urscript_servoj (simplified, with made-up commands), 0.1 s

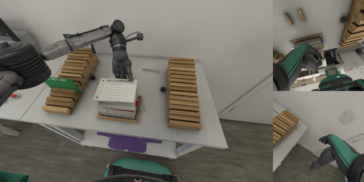R joints 116 105 -84 126 -93 76 -159, 404 -404 258, 1 1 -100, 100 0 1, 96, tips 15 -12 123, 21 106 124, 4 106 125, -13 107 122, -28 104 102. L joints 86 28 -85 63 125 -113 72, 430 80 135, -90 -44 -2, 4 -13 99, 2, tips 14 -37 124, 24 -53 125, 6 -56 125, -10 -43 56, -22 -42 51. Torso joints 223. Base. Head 8 45. Camera 143 11 464, 59 10 -80, 14 -99 -2
right: servoj([2.0217, 1.8374, -1.4597, 2.1990, -1.6210, 1.3250, -2.7664])
right: rq_move(0)
right: set_thumb([0.015, -0.012, 0.123])
right: set_index([0.021, 0.106, 0.124])
right: set_middle([0.004, 0.106, 0.125])
right: set_ring([-0.013, 0.107, 0.122])
right: set_little([-0.028, 0.104, 0.102])
left: servoj([1.5058, 0.4818, -1.4875, 1.1008, 2.1880, -1.9646, 1.2616])
left: rq_move(249)
left: set_thumb([0.014, -0.037, 0.124])
left: set_index([0.024, -0.053, 0.125])
left: set_middle([0.006, -0.056, 0.125])
left: set_ring([-0.010, -0.043, 0.056])
left: set_little([-0.022, -0.042, 0.051])
set_torso([0.223])
set_base([0.000, 0.000, 0.0000])
set_head([0.1387, 0.7849])

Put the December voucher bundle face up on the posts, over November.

left: servoj([1.4963, 0.4743, -1.4904, 1.0875, 2.1796, -1.9619, 1.2509])
left: rq_move(255)
left: set_thumb([0.018, -0.051, 0.119])
left: set_index([0.023, -0.049, 0.123])
left: set_middle([0.006, -0.047, 0.121])
left: set_little([-0.021, -0.041, 0.051])
set_base([0.000, 0.000, 0.0001])
set_head([0.1398, 0.7842])
